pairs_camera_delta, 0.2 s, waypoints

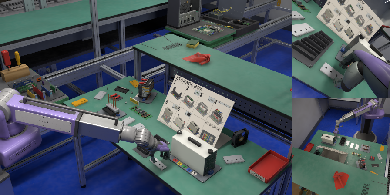R 61 305 1660, 1 85 53, 77 -34 54, 39, tips 15 21 122, 21 74 123, 4 75 123, -13 75 119, -28 77 107. Base. Camera 1165, 0 -86 -52

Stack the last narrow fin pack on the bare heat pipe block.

position x=+0 y=+12 z=+10 grip=+1 thumb thumb_x=+0 thumb_y=+0 thumb_z=+0 index index_x=+0 index_y=+0 index_z=+0 middle middle_x=+0 middle_y=+0 middle_z=+0 ring ring_x=+0 ring_y=+0 ring_z=+0 little little_x=+0 little_y=+0 little_z=+0
